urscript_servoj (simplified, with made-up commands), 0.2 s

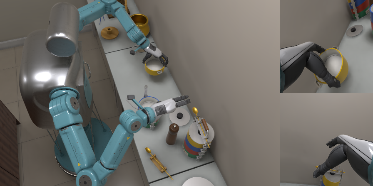R joints 34 64 4 130 60 -57 57, 516 -283 378, 52 52 -67, 84 -17 52, 96, tips 15 -12 123, 21 106 124, 4 106 125. L joints 94 44 -91 116 50 -63 59, 531 120 152, 7 -2 -100, -93 36 -8, 96, tips 15 18 120, 21 -111 122, 4 -109 124. Torso joints 277. Base. Camera 289 -793 1247, 9 55 -83, 99 -15 1
right: servoj([0.5981, 1.1241, 0.0733, 2.2655, 1.0520, -0.9956, 0.9928])
right: rq_move(0)
right: set_thumb([0.015, -0.012, 0.123])
right: set_index([0.021, 0.106, 0.124])
right: set_middle([0.004, 0.106, 0.125])
left: servoj([1.6392, 0.7756, -1.5944, 2.0162, 0.8745, -1.0932, 1.0360])
left: rq_move(0)
left: set_thumb([0.015, 0.018, 0.120])
left: set_index([0.021, -0.111, 0.122])
left: set_middle([0.004, -0.109, 0.124])
set_torso([0.277])
set_base([0.000, 0.000, 0.0000])

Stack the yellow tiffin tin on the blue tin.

right: servoj([0.5963, 1.1242, 0.0749, 2.2659, 1.0525, -0.9949, 0.9925])
left: servoj([1.7073, 0.6733, -1.5523, 2.0304, 0.9349, -1.2058, 1.0946])
left: set_thumb([0.014, 0.001, 0.124])
left: set_index([0.021, -0.094, 0.127])
left: set_middle([0.004, -0.102, 0.125])
